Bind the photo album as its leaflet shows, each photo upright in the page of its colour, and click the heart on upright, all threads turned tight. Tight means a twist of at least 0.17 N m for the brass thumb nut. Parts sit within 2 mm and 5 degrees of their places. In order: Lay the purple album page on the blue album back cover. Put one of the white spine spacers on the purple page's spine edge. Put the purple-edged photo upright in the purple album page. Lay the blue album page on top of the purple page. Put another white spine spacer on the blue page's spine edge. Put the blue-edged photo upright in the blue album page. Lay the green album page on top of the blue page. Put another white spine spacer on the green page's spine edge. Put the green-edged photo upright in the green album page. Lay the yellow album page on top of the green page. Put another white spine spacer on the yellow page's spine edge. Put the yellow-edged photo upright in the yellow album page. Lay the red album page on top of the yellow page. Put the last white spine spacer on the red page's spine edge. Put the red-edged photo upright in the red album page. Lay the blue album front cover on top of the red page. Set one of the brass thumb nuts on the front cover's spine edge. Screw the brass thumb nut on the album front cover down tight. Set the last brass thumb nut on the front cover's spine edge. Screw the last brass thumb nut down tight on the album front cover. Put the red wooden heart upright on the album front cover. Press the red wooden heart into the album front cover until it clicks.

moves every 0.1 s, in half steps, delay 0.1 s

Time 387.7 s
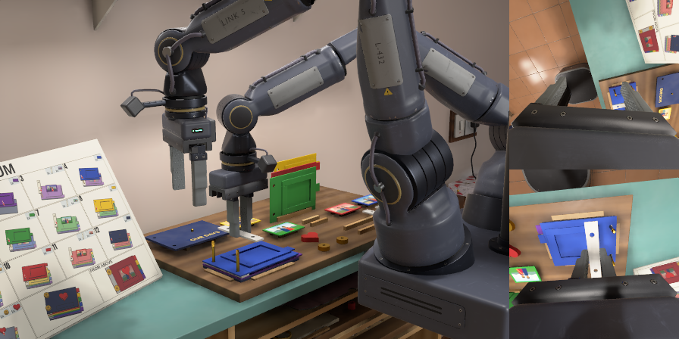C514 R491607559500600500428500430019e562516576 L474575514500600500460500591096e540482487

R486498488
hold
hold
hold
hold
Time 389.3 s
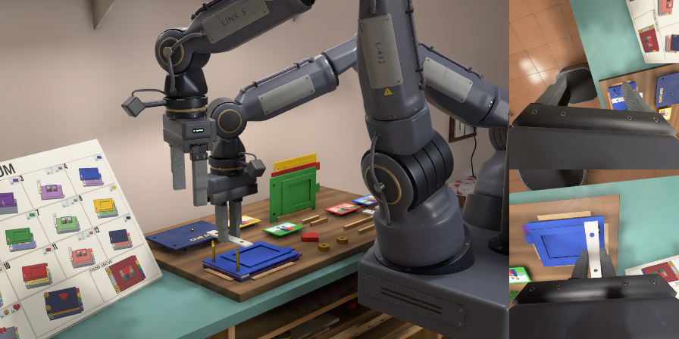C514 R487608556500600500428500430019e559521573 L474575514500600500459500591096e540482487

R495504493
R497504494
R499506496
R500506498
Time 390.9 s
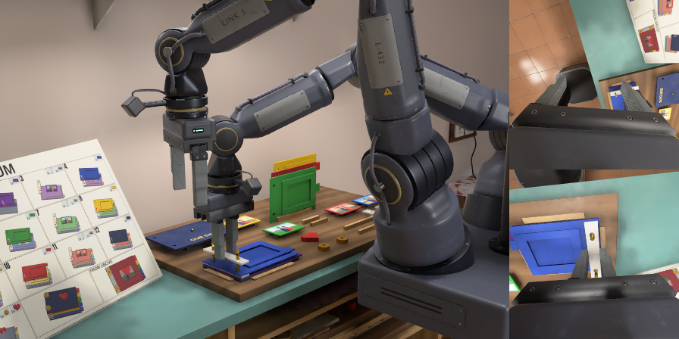C514 R486616555500600500428500430019e556527572 L474575514500600500459500591096e540482487

R502510500
R502510500
R504508499
R504508499
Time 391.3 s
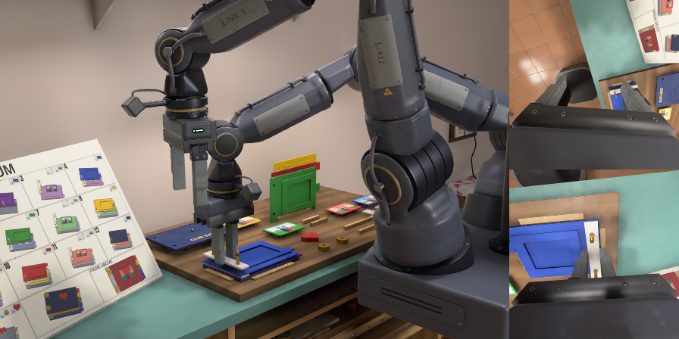C514 R485619555500600500428500430019e556528571 L474575514500600500459500591096e540482487

R502510500
R502510502
R502506502
hold
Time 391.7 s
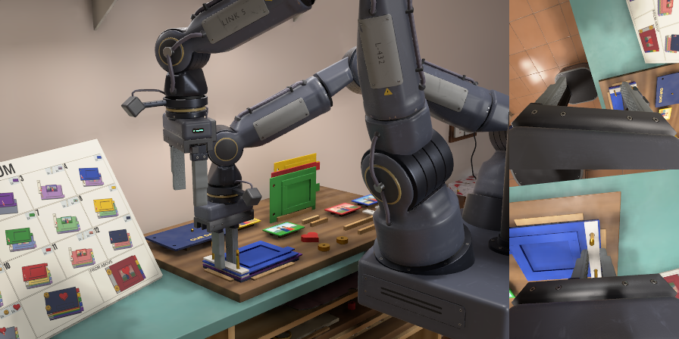C514 R485621555500600500428500430019e555529571 L474575514500600500459500591096e540482487

hold
R502500500500500500510
R502500500500500500505
hold
hold
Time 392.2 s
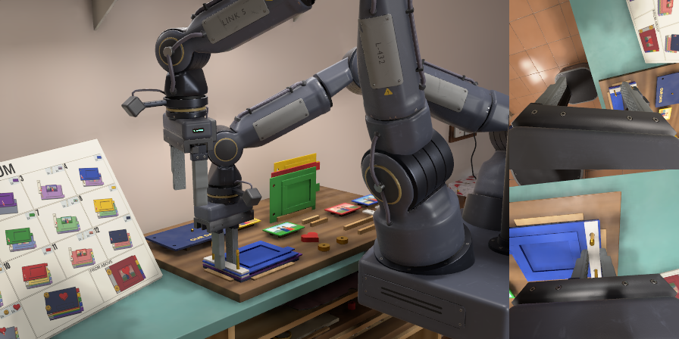C514 R485621555500600500428500430019e555530572 L474575514500600500459500591096e540482487

hold
R504500499
hold
hold
R504488499
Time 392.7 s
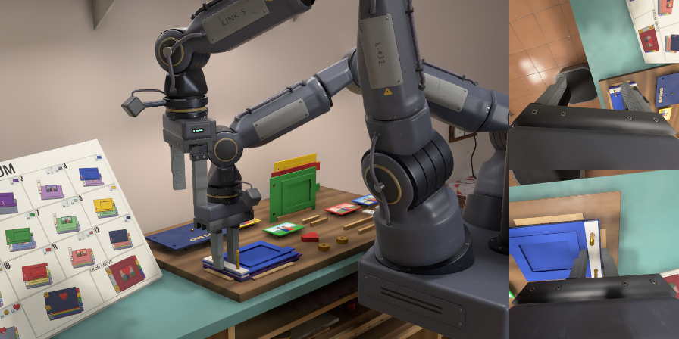C514 R485621555500600500428500430024e555530571 L474575514500600500459500591096e539482487

R504466499
R507438505
R517414518
R536422543500496500540e534432540
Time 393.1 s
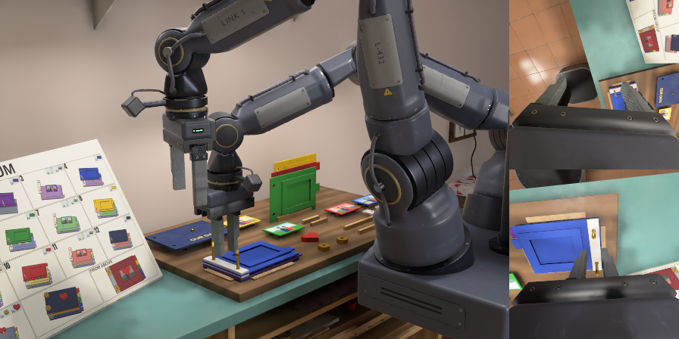C514 R486612556500600500428500430024e557526572 L474575514500600500459500591096e540482487

R561452578500488500540e545424564
R579480604500478500540e553428579
R586492611500466500540
R588496611500458500540
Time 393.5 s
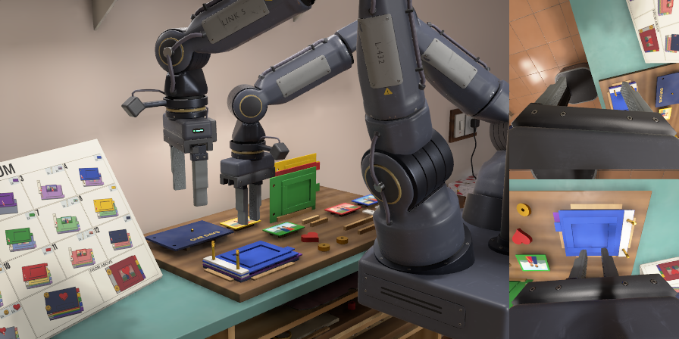C514 R499604572499600500437500423024e566510584 L474575514500600500460500591096e539482487

R588498611502452498540
R588498611502448498540
R586498609500448498540
R586498611500446500533
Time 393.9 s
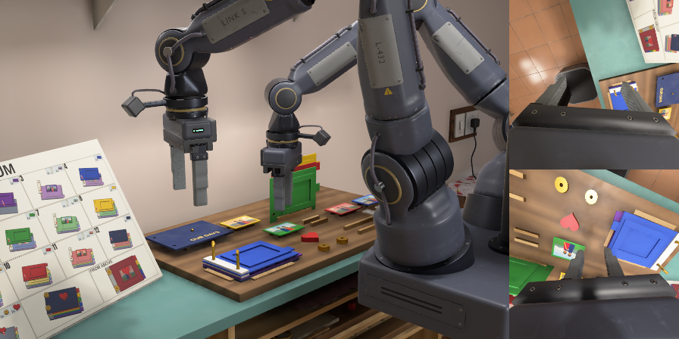C514 R517603595500600500468500405042e579501601 L474575514500600500459500591096e539482487

R586498609500446500500
R588498611500444500500
R586500609500444500500
R586500609502444500500
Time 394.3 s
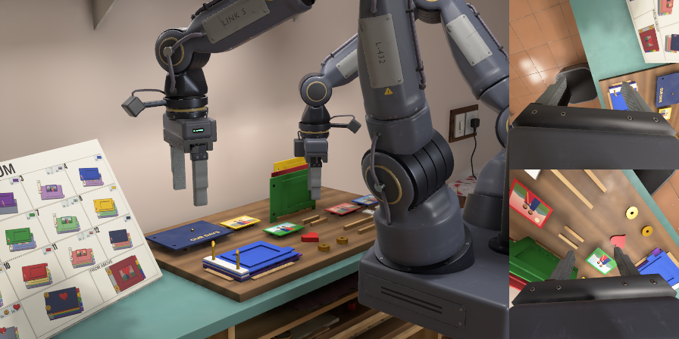C514 R534603618499600500506500400068e595497616 L474575514500600500459500591096e539482487

R588498613502444498500
R586498611500446498500
R586498611500450500500
R583500608500454502500
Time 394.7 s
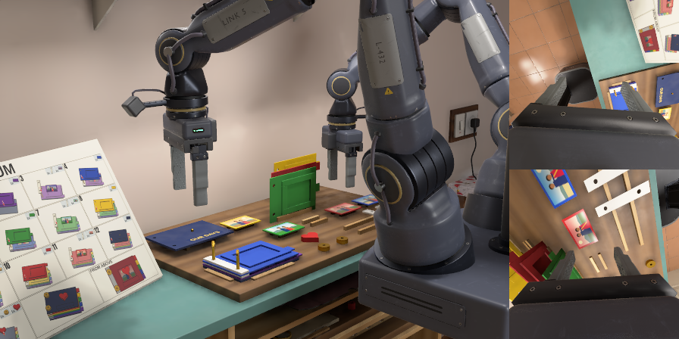C514 R553603642500600499545500411068e611497627 L474575514500600500459500591096e539482487

R581500606502458500500
R573510593502466500500
R556528571502476500500
R534540542500488500500
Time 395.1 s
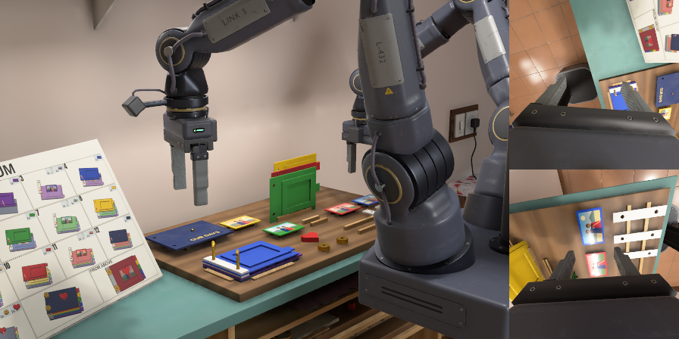C514 R569605662499600500567500426068e624499633 L474575514500600500459500591096e539482487

R517538522
R507526507
hold
R502502498
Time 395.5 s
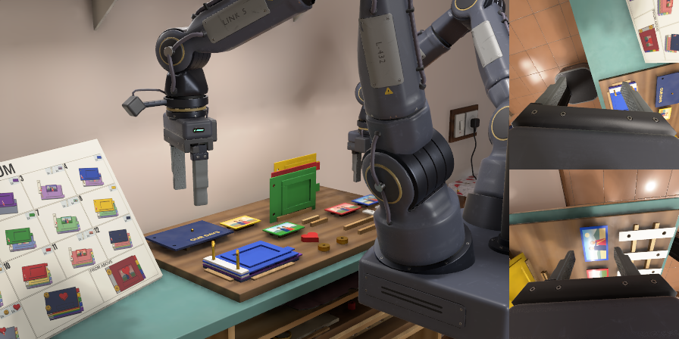C514 R572612667500600500570500428068e625503637 L474575514500600500459500591096e539482487

hold
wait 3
R499498496
hold
hold
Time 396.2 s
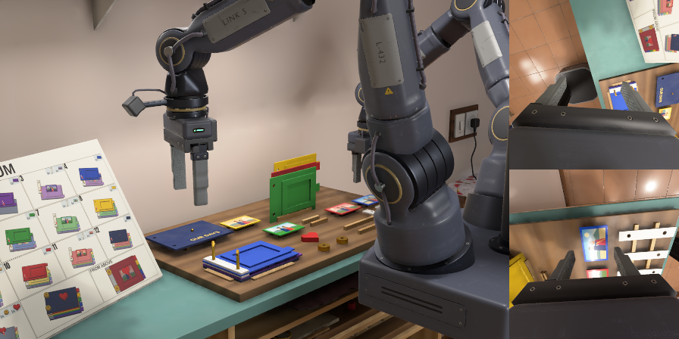C514 R571612666500600500570500428068e625503637 L474575514500600500459500591096e539482487

hold
R502516498
R504534497
R504540497
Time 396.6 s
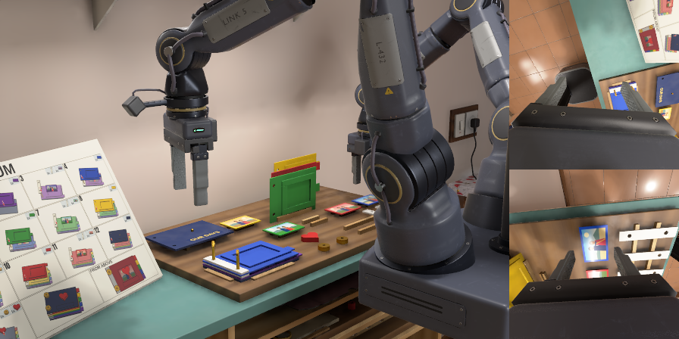C514 R571614666500600500570500428068e624504638 L474575514500600500459500591096e539482487

R504534499
R502524500502498500500
R502518498
R500508498500500500500
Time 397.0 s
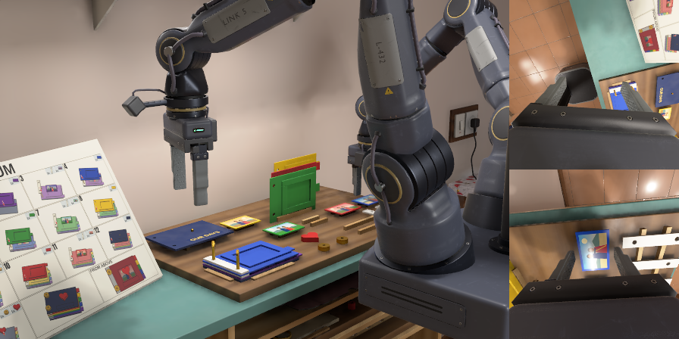C514 R572621666500600500570500429068e622507640 L474575514500600500459500591096e539482487

R502504500500500500460
R502502500500500500460
R502500498500500500460
hold
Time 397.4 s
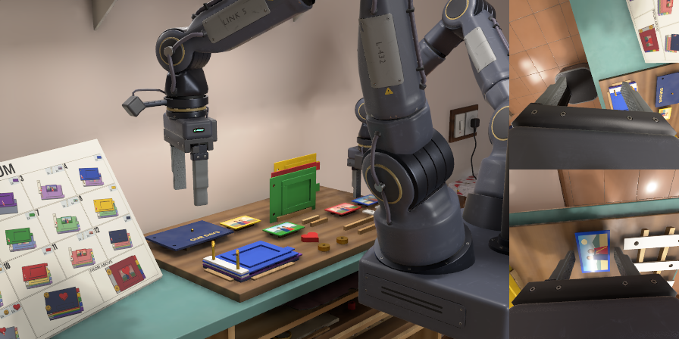C514 R572622666500600500570500429063e621508641 L474575514500600500459500591096e539482487

R502498500500500500460
R502498500500500500490
R502500500500500500490
R502500498500500500490
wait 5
R499476496
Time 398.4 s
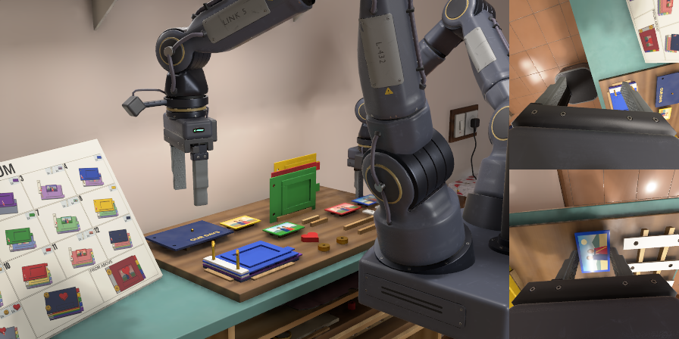C514 R572622666500600500570500429054e621508641 L474575514500600500459500591096e539482487

R494454489
R477440467
R459444439
R438464414502500498500
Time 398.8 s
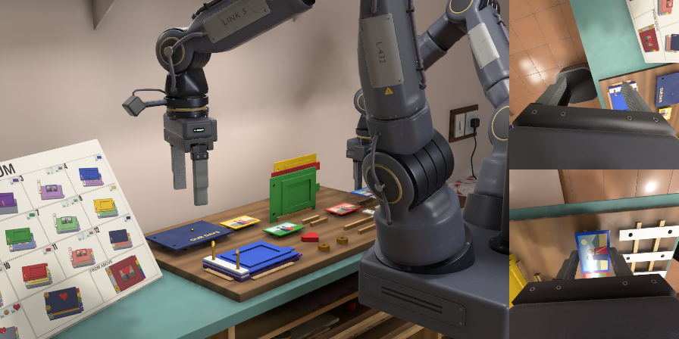C514 R570615663500600500570500428054e622504637 L474575514500600500459500591096e539482487

R425486397
R422500388502500498500e434500479
R422502388502500498500
R421502384
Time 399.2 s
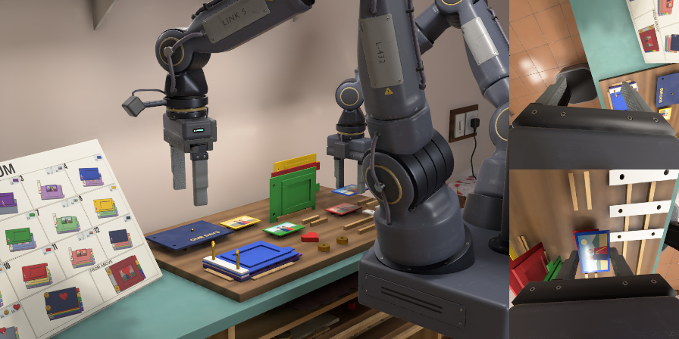C514 R555610643501600501570500428054e612500631 L474575514500600500459500591096e539482487

R422502388502500500500
R422502386502500498500
R422502388502498498500
R422500390502498498500
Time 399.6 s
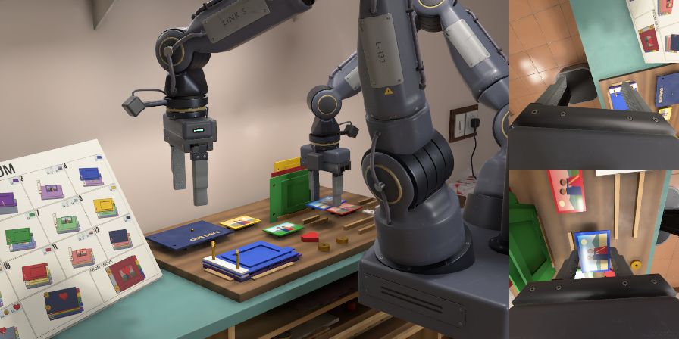C514 R538611619503600503570500428054e595502623 L474575514500600500459500591096e539482487

R420500388504500499500
R420502386
R422502386502500498500
R424504391
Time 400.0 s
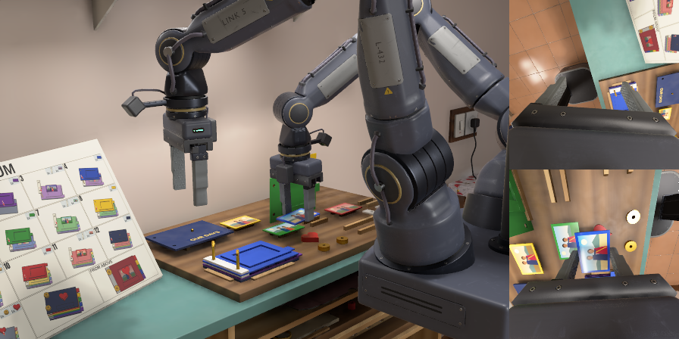C514 R520611596505600505570500429054e578507611 L474575514500600500459500591096e539482487

R430508401502500500500
R444516417
R459522437
R474522459
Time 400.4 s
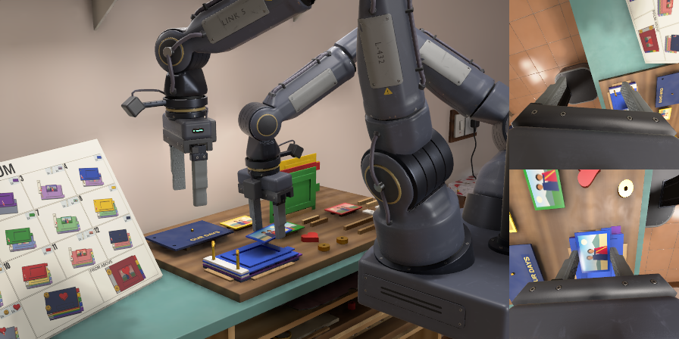C514 R505613575507600507570500429054e565515596 L474575514500600500459500591096e539482487

R485518478
R495510491
R499502496
hold
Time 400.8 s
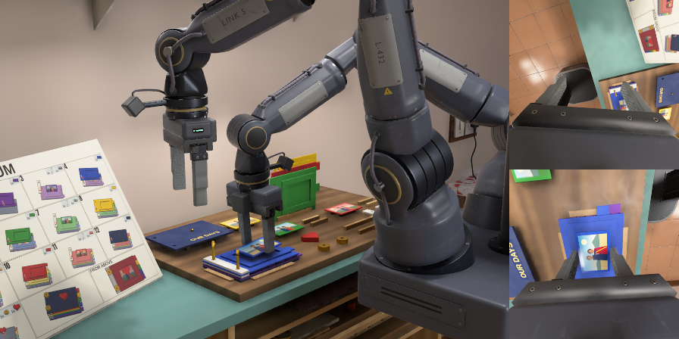C514 R501618569506600506570500429054e561520592 L474575514500600500459500591096e540482487

hold
hold
hold
R504498501
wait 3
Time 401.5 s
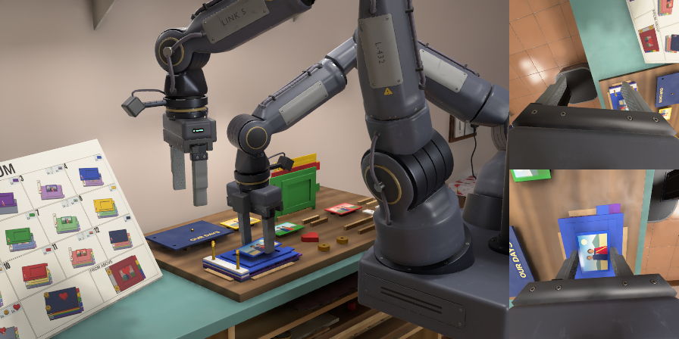C514 R501617569506600506570500429054e561520592 L474575514500600500459500591096e539482487

R500502500
R498506500
R500506500
R500506498
R500504498
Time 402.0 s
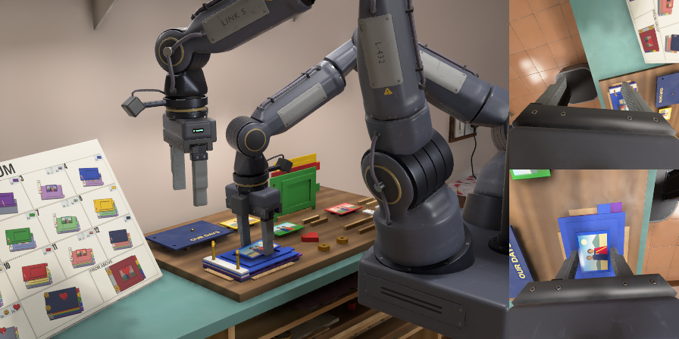C514 R500619569506600506570500429054e560521591 L474575514500600500459500591096e539482487

R500504498
R502502498
R502502498500500500510
R502500500500500500509
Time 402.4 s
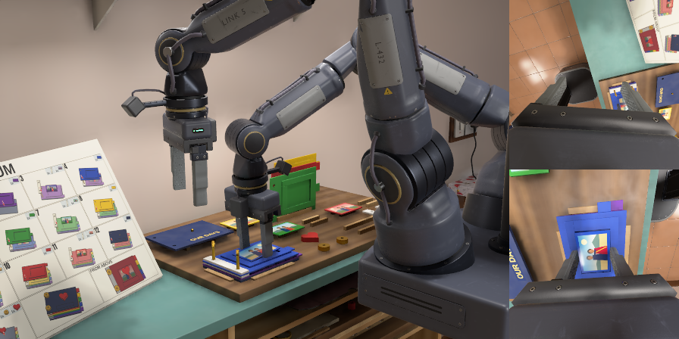C514 R500620569506600506570500429054e560522591 L474575514500600500459500591096e539482487

hold
hold
hold
hold
hold
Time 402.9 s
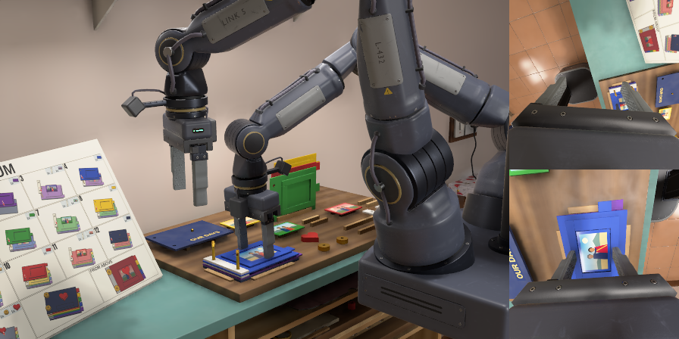C514 R500620569506600506570500429063e559522591 L474575514500600500459500591096e539482487

hold
R508478503
R514452510500500500460
R517424518500500500460
R522408529498500500460
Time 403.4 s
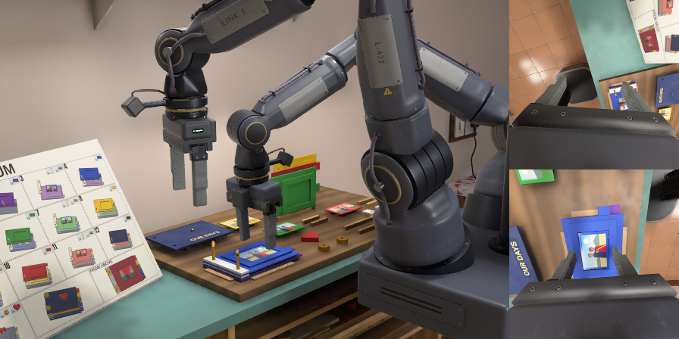C514 R501614570506600506570500429063e561519592 L474575514500600500459500591096e539482487

R528398555498500502460
R534406582499500504500
R535430604497500505500
R533454621
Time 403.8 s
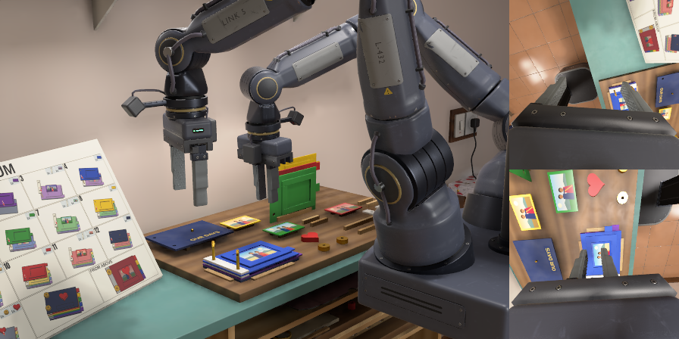C514 R507594583504600505570501429023e572507600 L474575514500600500459500591096e539482487

R530472631498500502500e552490572
R528478631499500504500
R528480631497502505500
R531480635497502505500
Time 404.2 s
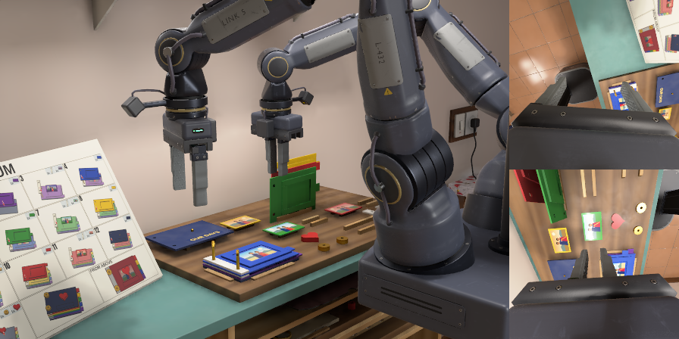C514 R513588610501600503570501429021e584503614 L474575514500600500459500591096e539482487

R530484631
R531488623500500502500
R534504598
R537520576
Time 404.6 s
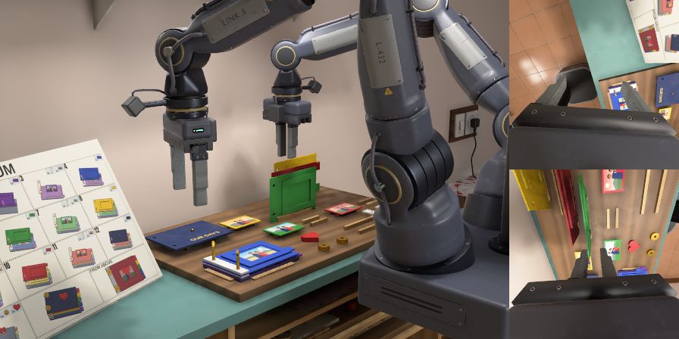C514 R519586636499600501570501428021e593504624 L474575514500600500459500591096e540482487

R531526546
R524524527
R514514510
hold
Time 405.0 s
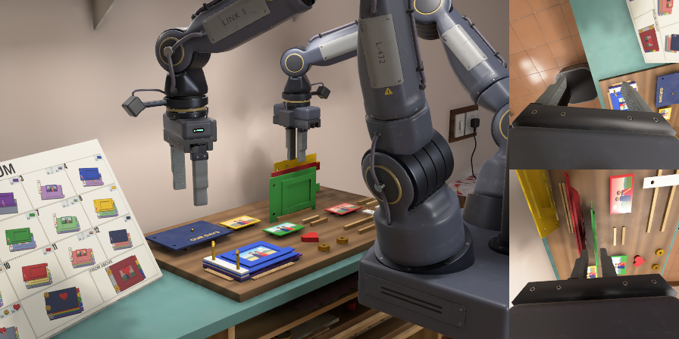C514 R525591645499600501570502428021e597506629 L474575514500600500459500591096e540482487

hold
hold
R502514498
R502528498
R502534500
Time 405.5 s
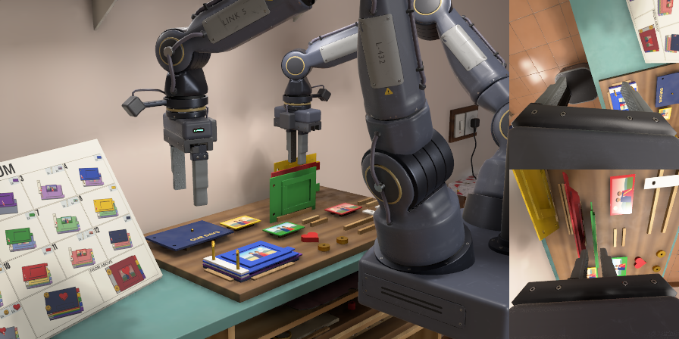C514 R525593645499600502570502428021e597506629 L474575514500600500459500591096e540482487

R504528499
R504522499
R502514500
R500508500
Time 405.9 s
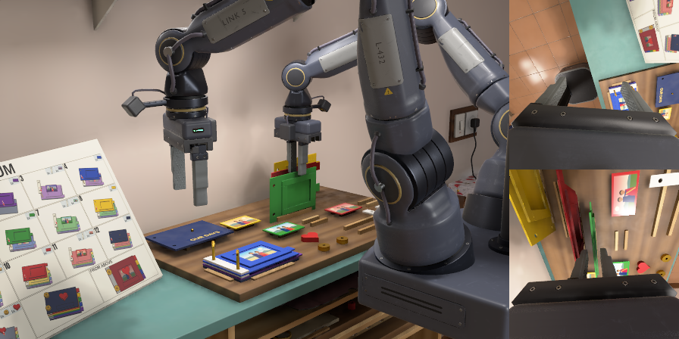C514 R525599645499600502570502428021e596508630 L474575514500600500459500591096e540482487

R502504500498500500479
hold
hold
hold
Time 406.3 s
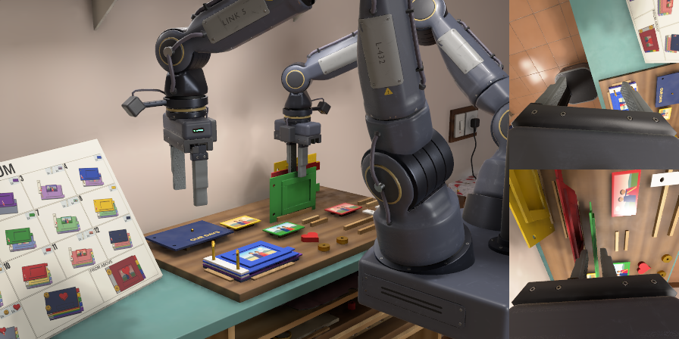C514 R525600646499600501570501428017e595509631 L474575514500600500459500591096e540482487

hold
hold
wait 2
R499476496
R497452492
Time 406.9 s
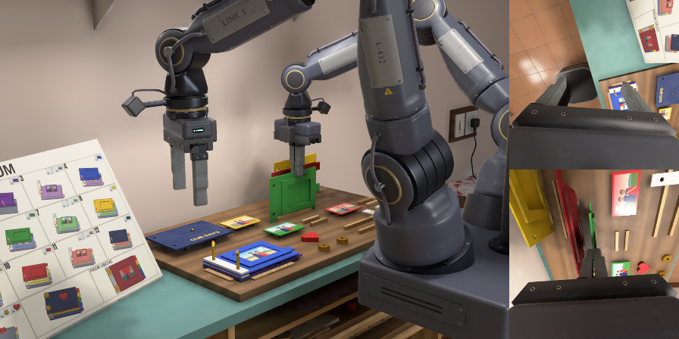C514 R525600645499600501570501428002e595509631 L474575514500600500459500591096e540482487

R492428483490506497500
R490424473477514493500
R486432456462522487500
R484450440453526484500 L503498504
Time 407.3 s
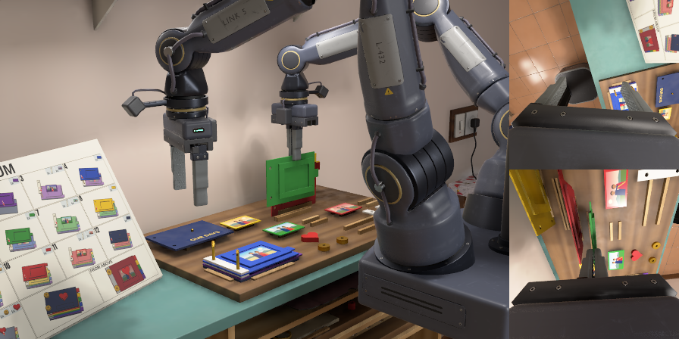C514 R523587642501600493566494425002e596507629 L474575514500600500459500591096e540482487

R484476429451528483500 L507498521502504500500
R486496425451528484500 L512498543504510501500
R488508429451528484500 L518498570506516501500
R488510431451528484500 L523496594508520501500
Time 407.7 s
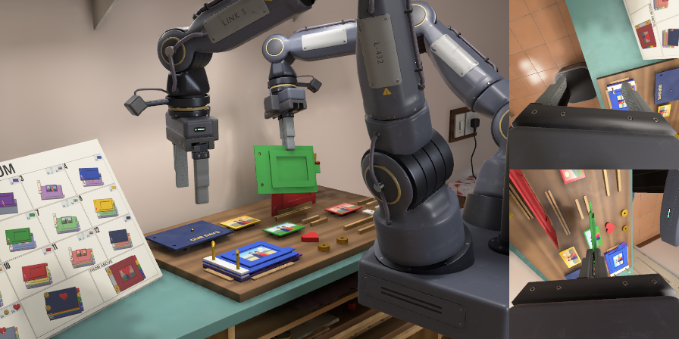C514 R519581629508591460548461422002e589514631 L475575519500600501462499593096e539482487

R488512431451530483500 L526496614512526502500
R488512429451530483500 L529498623514530502500
R490512429449528485500 L534500629516534502500
R490512429452528486500 L540502626516534502500
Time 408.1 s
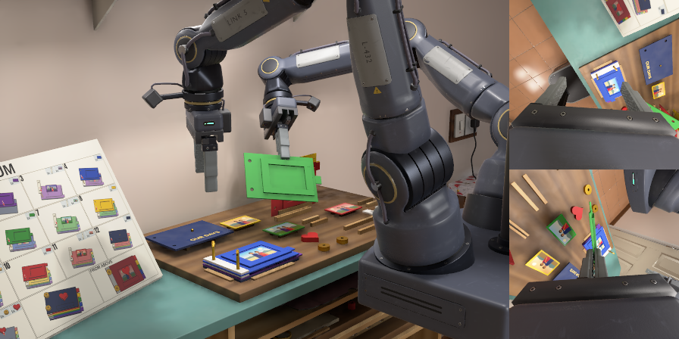C514 R516584614506570429526431433002e586524636 L480574541500600509480491598096e536482492

R488514425451528484500 L551510618517534504500
R488512427453528484500 L559518605515530504500
R488512431460524487500 L560524583512524502500
R492510441468520490500 L557524561508518501500
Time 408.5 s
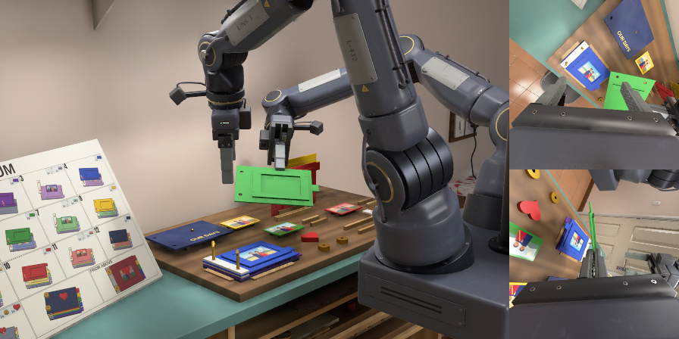C514 R513587599496542409506409458002e587532641 L489577566501598519503481598096e533482500

R494508454477514493500 L544520540506512499500
R496504468485508496500 L530514526504508499500e501500522
R500502484494504497500 L514506512e502498514
hold
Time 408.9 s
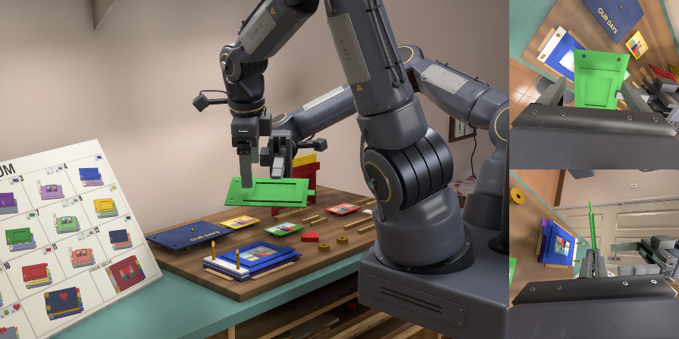C514 R511589589487525404497403475002e588538644 L498581576503597523513477596096e532482505

L502498498
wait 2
R502498498
R501498496
R501500496
